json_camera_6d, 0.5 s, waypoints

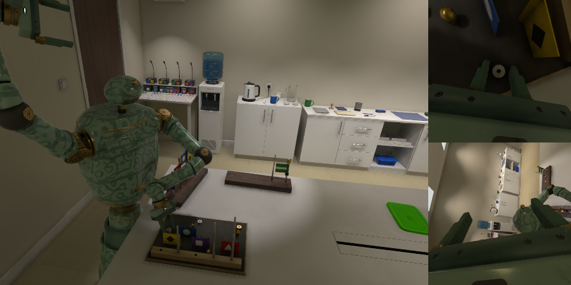R -451 -358 796, 75 -3 66, 16 98 -14, 110. L -214 412 1230, 28 95 12, -66 28 -70, 37. Base. Camera 901, 3 -92 -40
{"right": {"position": [-0.451, -0.358, 0.796], "rotation": [0.638, -0.207, -0.742, 0.159, 0.978, -0.136], "gripper": 0.110}, "left": {"position": [-0.214, 0.412, 1.230], "rotation": [0.698, -0.111, -0.708, -0.661, 0.280, -0.696], "gripper": 0.037}, "base": [0.000, 0.000, 0.000]}

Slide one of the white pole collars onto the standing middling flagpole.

{"right": {"position": [-0.451, -0.358, 0.796], "rotation": [0.638, -0.207, -0.741, 0.159, 0.978, -0.136], "gripper": 0.110}, "left": {"position": [-0.200, 0.389, 1.225], "rotation": [0.706, -0.114, -0.699, -0.652, 0.284, -0.703], "gripper": 0.000}, "base": [0.000, 0.000, 0.000]}
